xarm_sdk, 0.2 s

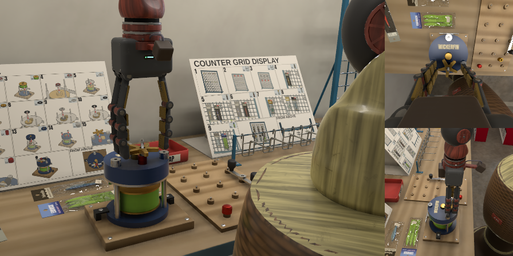R 404 -99 171, 0 0 -100, -58 -81 0, 68. Camera 84 472 385, 36 -89 -28, -93 -38 2
arm.set_servo_cartesian([404.3, -98.7, 171.5, 180.0, -0.2, -35.6])
arm.set_gripper_position(436)

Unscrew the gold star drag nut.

arm.set_servo_cartesian([403.3, -97.5, 171.2, 180.0, -0.1, -63.1])
